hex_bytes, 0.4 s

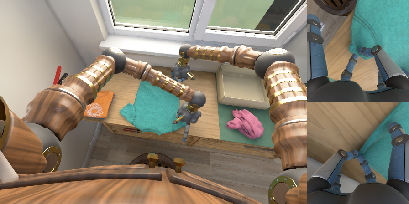R 186 839 625, 0 100 0, -99 0 16, 0, tips 0 -11 179, 116 0 177, 1 8 178, -116 0 177. L 207 850 315, 1 100 0, -99 1 16, 0, tips 0 14 178, 132 0 169, 0 -5 180, -132 0 167. Base. Camera 1709, 0 88 47, 100 0 0

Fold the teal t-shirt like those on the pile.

8048367908BE80C7E6FFF8008008008008008008008008008008008007F88906AF8B3807803FFF8008008007E880080E80080080086F800844800800800
